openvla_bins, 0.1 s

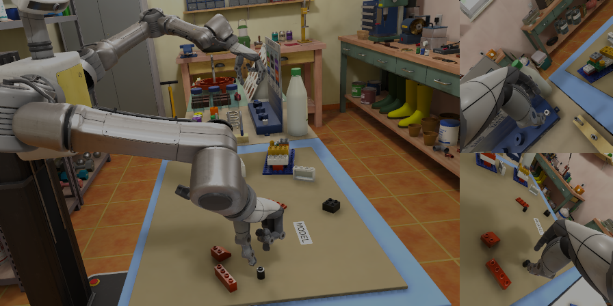R 56 190 730, 10 92 38, 63 -35 69, 18, tips 15 26 134, 16 75 135, 7 47 80, -11 43 71. L 77 -277 1445, 9 92 37, -98 2 19, 44, tips 14 -21 134, 26 -81 135, 7 -81 135, -11 -44 71. Base. Camera 520, -9 -92 -37

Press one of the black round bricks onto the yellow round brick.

127 128 128 128 128 128 45 128 128 128 128 128 128 128 128 128 128 128 128 128 128 128 128 128 128 108 128 128 128 128 128 128 128 128 128 128 128 128 128 128 128
